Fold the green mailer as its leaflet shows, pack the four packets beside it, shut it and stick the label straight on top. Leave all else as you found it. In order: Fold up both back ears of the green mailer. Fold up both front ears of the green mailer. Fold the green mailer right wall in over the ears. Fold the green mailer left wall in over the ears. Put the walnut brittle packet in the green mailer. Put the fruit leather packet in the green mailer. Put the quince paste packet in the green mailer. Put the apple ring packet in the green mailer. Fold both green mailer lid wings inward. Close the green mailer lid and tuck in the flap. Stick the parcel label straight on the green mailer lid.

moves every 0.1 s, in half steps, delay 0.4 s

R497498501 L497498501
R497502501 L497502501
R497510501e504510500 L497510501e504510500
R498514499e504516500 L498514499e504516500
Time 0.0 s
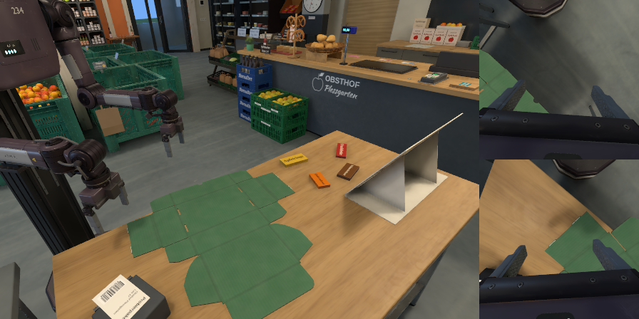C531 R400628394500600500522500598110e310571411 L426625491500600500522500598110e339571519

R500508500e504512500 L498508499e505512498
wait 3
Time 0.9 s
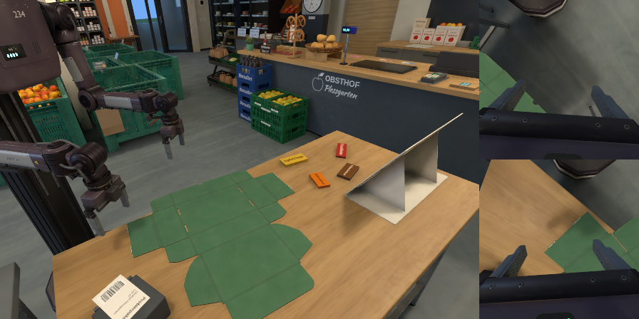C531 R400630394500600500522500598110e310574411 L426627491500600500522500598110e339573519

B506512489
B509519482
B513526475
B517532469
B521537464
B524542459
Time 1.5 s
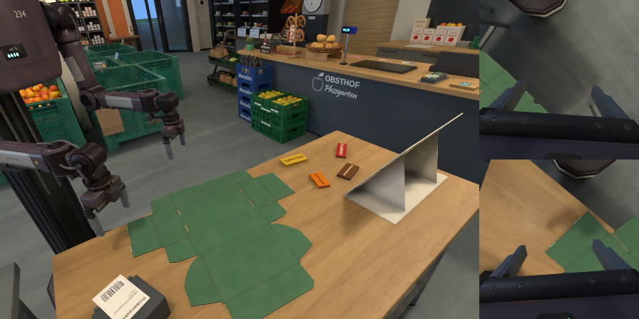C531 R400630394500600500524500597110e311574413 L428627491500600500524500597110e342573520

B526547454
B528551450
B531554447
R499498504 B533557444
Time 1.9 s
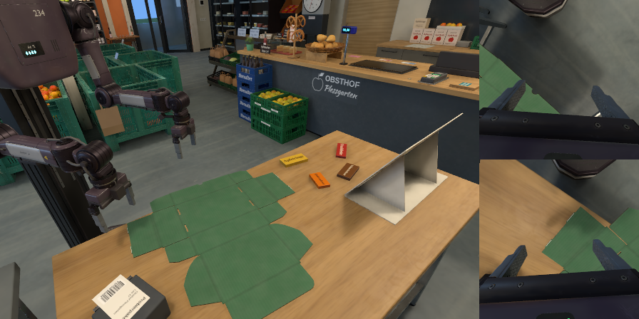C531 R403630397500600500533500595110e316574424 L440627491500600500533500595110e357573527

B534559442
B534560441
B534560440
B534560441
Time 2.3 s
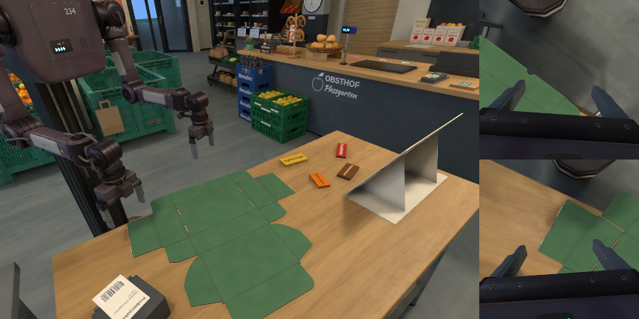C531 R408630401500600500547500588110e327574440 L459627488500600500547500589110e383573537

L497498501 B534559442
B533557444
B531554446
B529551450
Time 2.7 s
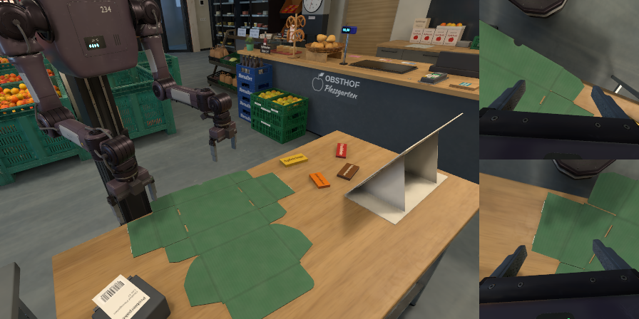C531 R416630404500600500562500579110e342574458 L481627481500600500562500579110e415573542

B526547454
B523542458
B520537463
B517532469
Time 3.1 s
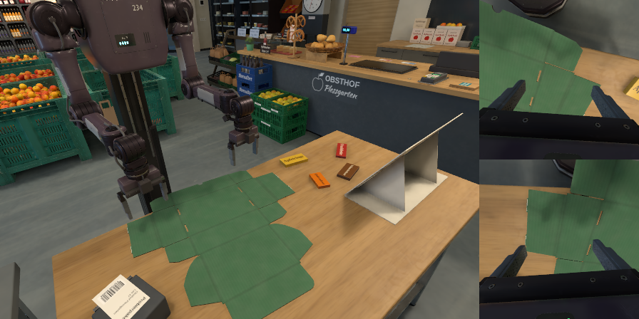C531 R423630406500600500575500566110e360574472 L501627470500600500575500566110e446573542

B514526475
B510519482
B506512489
B503505495
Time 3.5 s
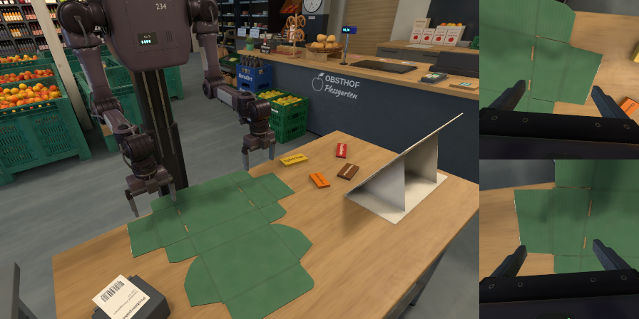C531 R428630407500600500583500556110e374574480 L514627459500600500583500556110e469573538

hold
hold
hold
hold
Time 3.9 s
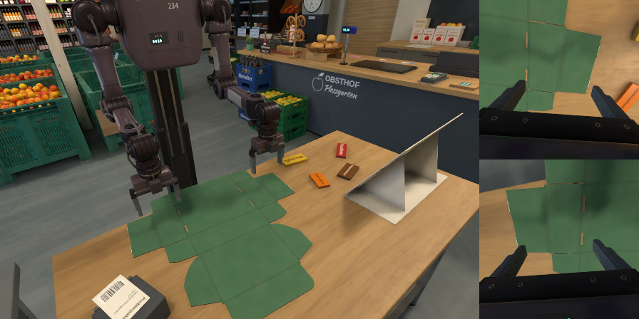C531 R431630407500600500586500551110e381574483 L520627454500600500586500551110e480573536

hold
hold
hold
hold
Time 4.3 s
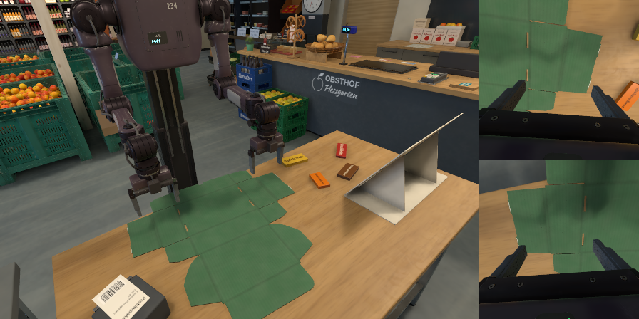C531 R430630407500600500586500551110e382574483 L519627454500600500586500551110e480573536

R519494473485500488460 L514492469482500491460
R540488447472498478460 L531488437466504482460
R535486445470486484460 L532488440471518480460
R521486452472472493500 L528490455482532480500
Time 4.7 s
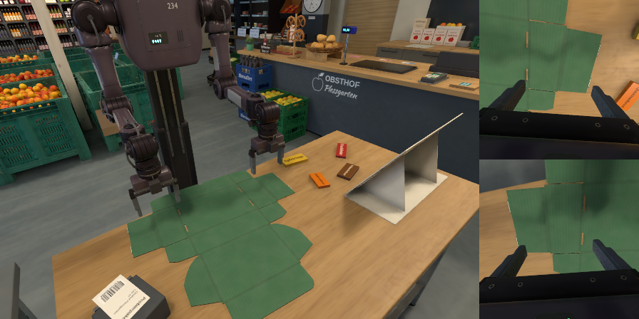C531 R431630406500600500586500551110e382574483 L520627454500600500586500551110e480573535

R507488462480464501500 L521490469492538482460
R496490473486460507460 L514492480500542483460
R491492479489460513460 L511494487505542483460
R490494483490460513460 L510496491507542483460
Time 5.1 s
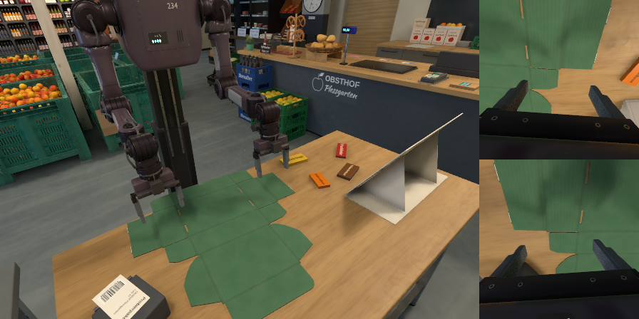C531 R437628396511598483582501557103e381574482 L525625443510598482590498543094e481573535

R487494484490460513460 L509496495508542486460
R486494486492460514462 L506496496508542486467
R486494486492462516500 L509494495508542484500
R485492488492462516500 L508496497510542485500
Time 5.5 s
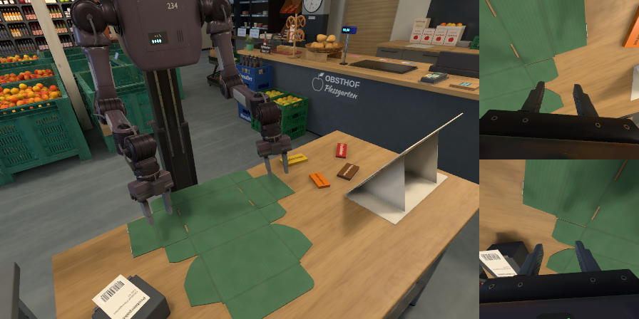C531 R436626390511596476561513579046e378573477 L529624438517596478598485512040e487572535

R485494488493460517500 L508498497510542487500
R485496488493460517500 L506498496510542487500
R484498487493462517500 L505498498510542485500
R485498488492462516500 L506500496510542485500
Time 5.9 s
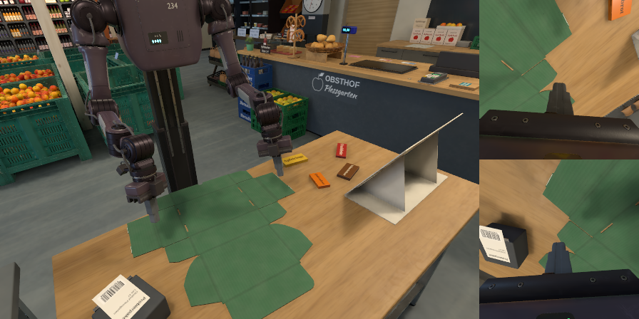C531 R434625386507596472532524592000e373572472 L531624436521595478594474478000e493571535

R486500486491462518500 L506504496512542485500
R486504486493462519500 L506508496512542485500
R488510487493462519500 L507512494510540485500
R492520488493462519500 L507520494511540483500
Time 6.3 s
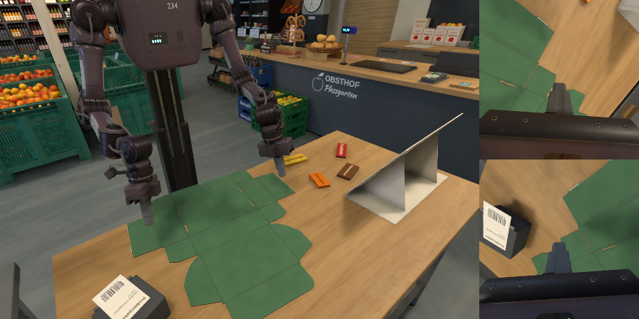C531 R430625383504595469500531595000e369570467 L532624435525594478579467447000e499569535

R496540490493468517500 L504540491511536483500
R500562489493476517500 L500562489510528485500
R506582491495486513500 L498582488509516488500
R509584495494496509500 L498588488506506491500
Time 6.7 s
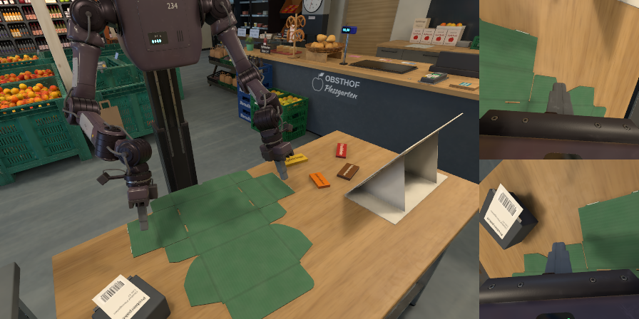C531 R428627380500593464467534588000e363567460 L534626434529593478553465423000e507566534

R506550500 L498554495502500494500
R503514503 L497514501
L496498505498500499500
hold
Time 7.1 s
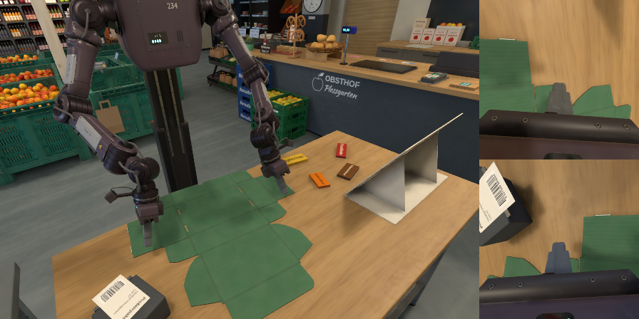C531 R428642377495591460450532580000e362562450 L534642431535591480535467412000e513562528

L499498502
R500498500
hold
hold
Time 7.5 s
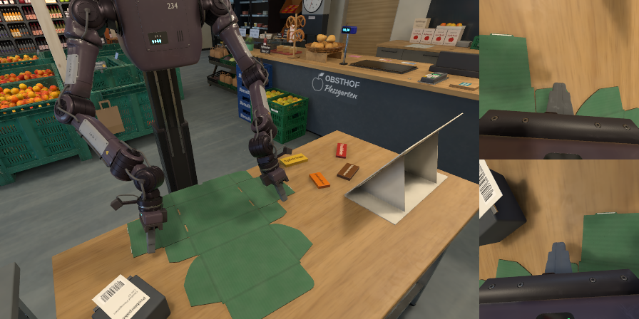C531 R429647377494591459450533580000e365562449 L534646430537591480534467412000e512561524

R500496504
R499496504
hold
R499498502499500502500
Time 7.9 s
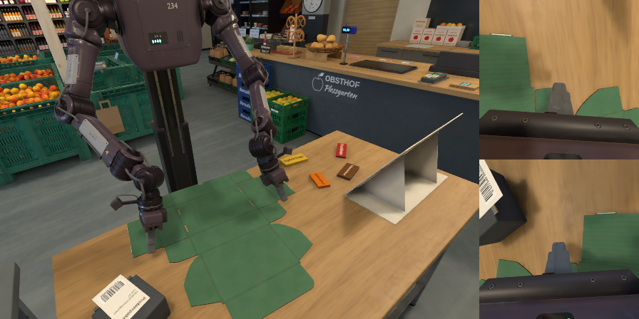C531 R429647377494591459450533580000e365562449 L534647430537591480534467412000e512561524

hold
R506504500 L504504501
R513514499 L507514503500498500500
R520520499500498500500 L509522504
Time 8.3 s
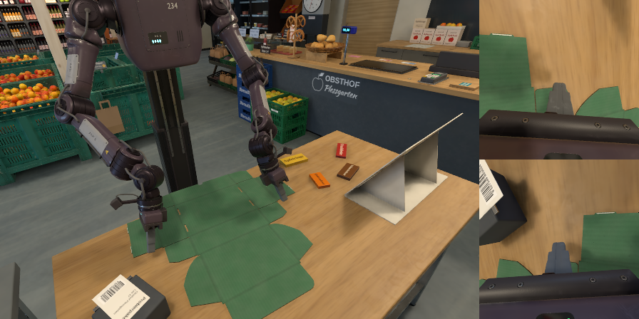C531 R429646377494591459450533580000e365562449 L534646430537591480534467412000e512561524

R522522498 L512524503500498500500
R519524501498498499500 L507524503500498500500
R514526501498498499500 L501524503
R507520503 L499518502
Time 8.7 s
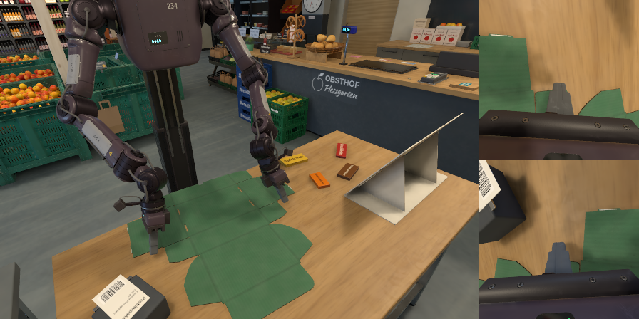C531 R431649377493591459449533580000e367562448 L535649430537591481535467412000e511561523

R504508501
hold
hold
R512504507499498502500 L489504496503500499500
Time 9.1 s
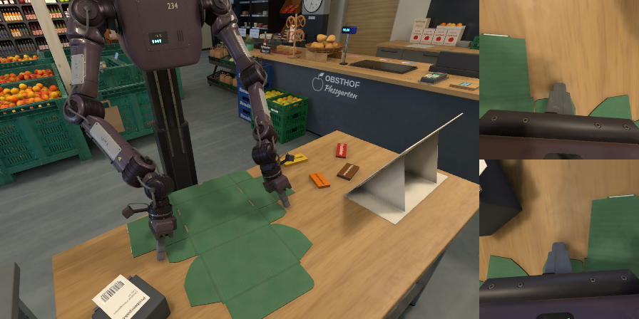C531 R435654376494591458448533579000e373562447 L537654430538591481536467413000e510561520

R521500513498498506500 L481500493504500495500
R523498513 L480498492
R510498508500500500500
hold
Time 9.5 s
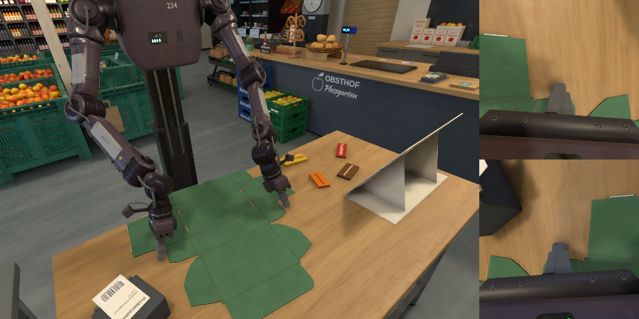C531 R435654376493590458448533579000e375561447 L537654430538591481536467413000e509560519

hold
R504496506 L492496499498500499500
R504490506500498500500 L490490498
R506484507499500502500 L490484498501502498500
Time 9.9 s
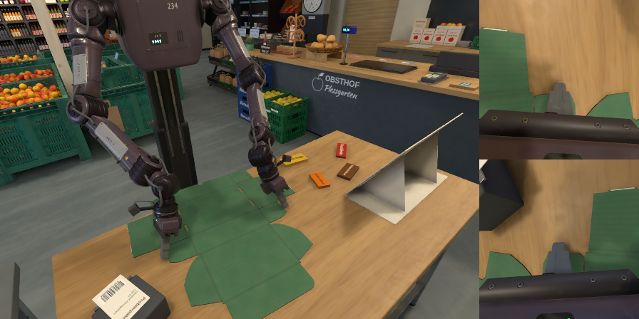C531 R437654377490590456447532578000e376562446 L535654429541590484536468412000e509560518

R504478506499500504500 L492480499504502495500
R508474507495498507500 L490474498503500493500
R508472507494500509500 L488472497503500493500
R512472507494500509500 L487472495505502493500
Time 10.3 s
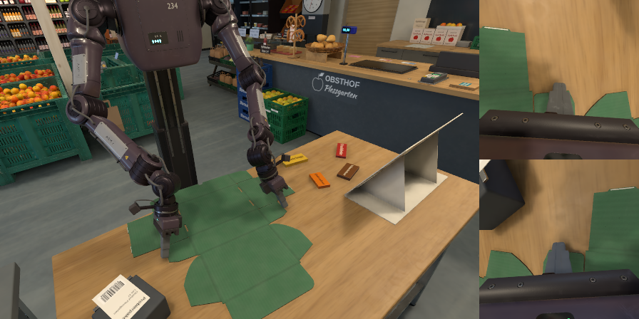C531 R438653378490589456447532578000e376562446 L534653429542589483535467412000e509560518

R510474506 L489474496505502493500
R496482500501498496500 L503482503499500502500
R480496492507500488500 L519496512493500512500
R471524486510500480500 L529522518488500519500
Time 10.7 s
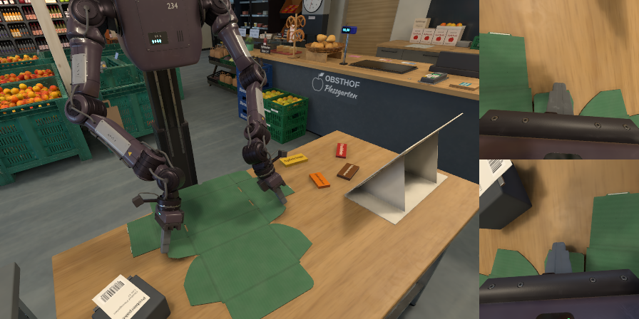C531 R438648378484587453445532577000e376561446 L533648429547587487533468411000e510560518

R474544490511500478500 L524546516487500523500
R486540497509500482500 L510540508488500519500
R503524503508500486500 L494524500492500514500
R513510510506500490500 L485508494494500509500
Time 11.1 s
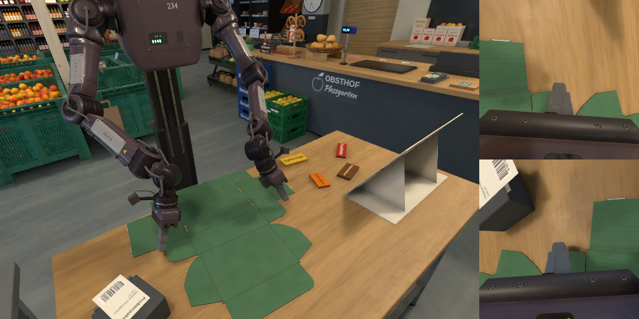C531 R436646377488589455446532578000e373561446 L536646430544589485534468412000e511560520

R517500511 L481500493496500505500
R513498510501500496500 L483498493499500504500
R508496507502500494500 L491496496498500506500
R508484507504500491500 L491482496494500509500
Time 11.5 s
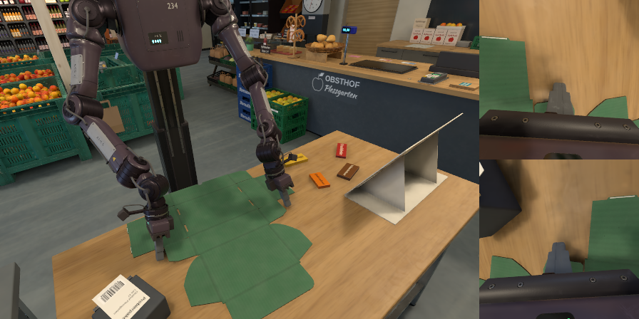C531 R435654376500592461450533580000e372562448 L537654431532592479539467414000e510561522

R513466510507498488500 L485468494493502512500
R522458515509498482500 L476460490491502518500
R529458518511498478500 L468456487487502521500
R536460523508498486500 L462458483490502513500
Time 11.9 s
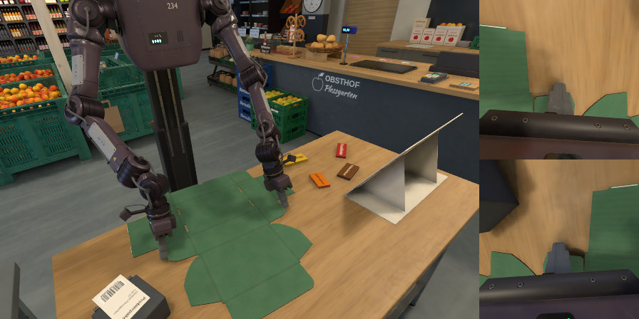C531 R437654377503593463452534581000e372563449 L535654430529593477540467415000e510561522

R545464527 L455464478
R555472530 L446472472
R560480532501500498500 L439482469501500503500
R563490536502500494500e537508510 L435492468498500506500
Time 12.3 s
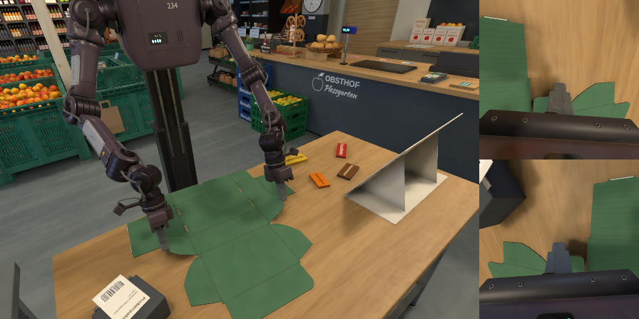C531 R440644379514594469456534583000e369563451 L532644428518594470544466417000e510563527

R560500534503500493500 L439500469495500507500
R555516535506500491500 L442516473494500509500
R550530531507500488500 L446528472494500510500
R540542524507500488500 L457540479493500512500
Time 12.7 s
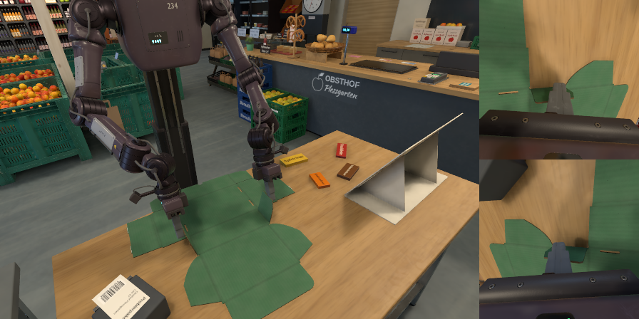C531 R452639385516594470456534583000e373565452 L520639421516594470545466417000e507564525

R527548519504500489500 L471546486493500512500
R515540510503500493500 L483542493
R506528507 L492530499
R501514503 L497514501
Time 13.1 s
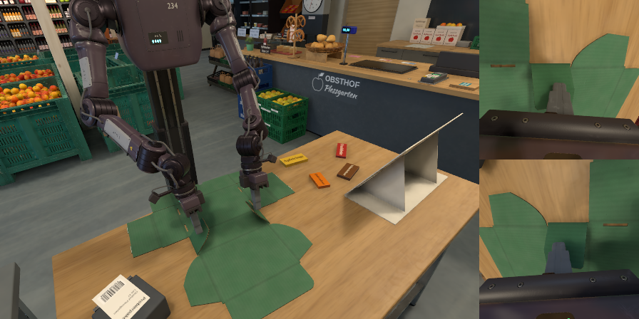C531 R464644392523594474459534585000e380566454 L508644415509594466547466419000e502564519

R499506504 L499504504
L499504504
R499500504 L500500504
R495478502499500504500 L502478505503500497500
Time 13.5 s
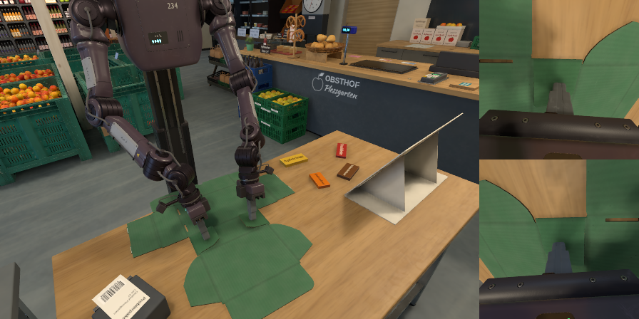C531 R468652394528593476460534585000e385566454 L504652413505593464549466419000e499563515

R490454498497500507500 L507454509505500493500e505506515
R478436491494500510500 L520436514504500491500
R465432484493500512500 L531432521506500490500
R459432479493500512500 L542432525507500488500
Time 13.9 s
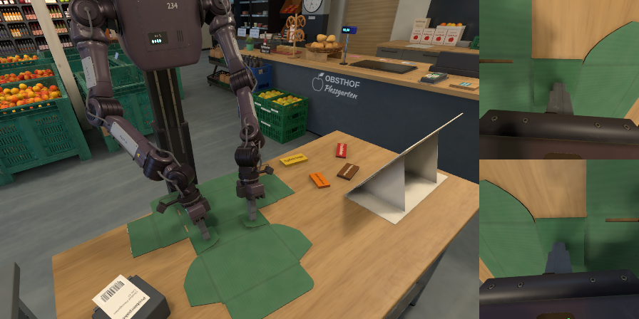C531 R467652394527593476460534585000e385566454 L504652413505593464548466419000e499563515

R457438479496500511500 L542438523506500490500
R471464486497500507500 L528462516505500493500
R491488494
hold
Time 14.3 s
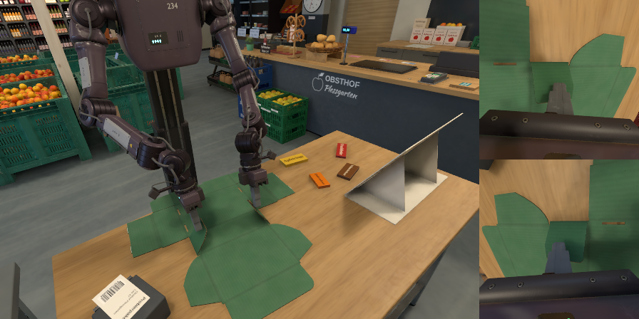C531 R462638391520594471457535584000e379566454 L510638416512594468546466418000e502565520

hold
hold
hold
R498498506 L499498504
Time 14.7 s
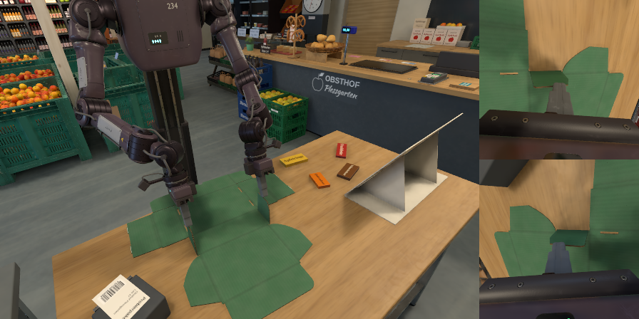C531 R457632388516594470456534583000e376566454 L515632419516594470544466417000e504565523

L498498506
hold
L499498502
hold
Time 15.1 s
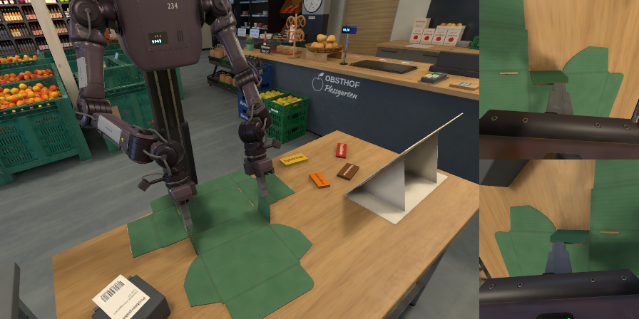C531 R457632388516594470456534583000e376566454 L515632419516594470544466417000e504565523

hold
R459488505499500502500 L518488537501500496500
R420480511496500505500 L535480574502500494500
R406486525494500509500 L532484592503502493500
R412496538494500509500 L518496595504502491500
R421512548496500509500 L504514594504500489500
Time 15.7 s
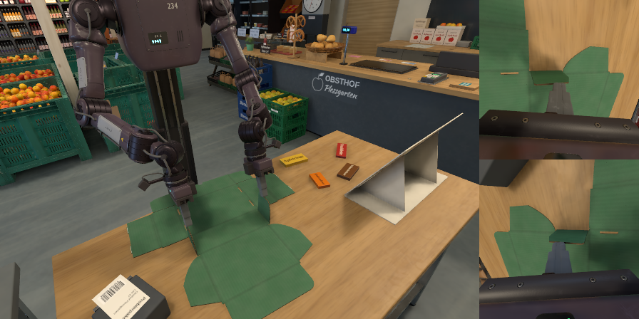C531 R457632388516594470456534583000e376566454 L515632419516594470544466417000e504565523

R427522555496500511500 L492524591506500490500
R431528561494500510500 L486528589506500491500
R432528563494500509500 L484528588506500491500
R436528565496500509500 L482530590506500491500
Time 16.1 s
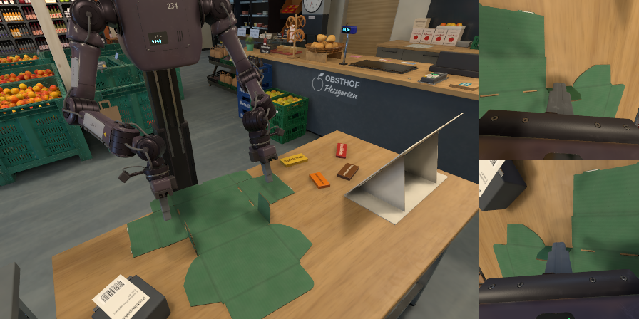C531 R439629394511594466454535582000e360566460 L521629437521594472541465416000e507566540

R437530566496500509500 L480532589506500491500
R444536566494500509500 L475536585506500491500
R451544569494500509500 L471542579504500491500
R459548570497500507500 L464546574503500493500
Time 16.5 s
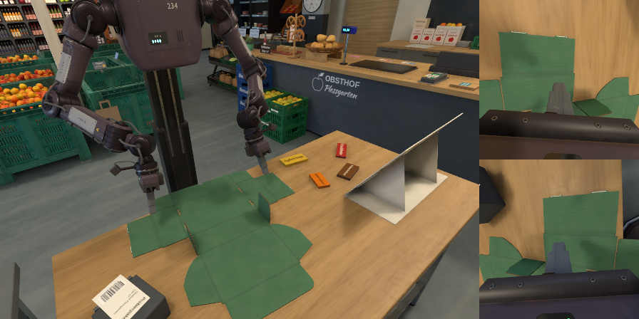C531 R423635407504593463451534580000e343560464 L519635457528593476539466414000e513563556

R463544567498500506500 L465544566504498495500
R477526542499500504500 L477528542503500497500
R490508513 L494508515501500498500
L499500502
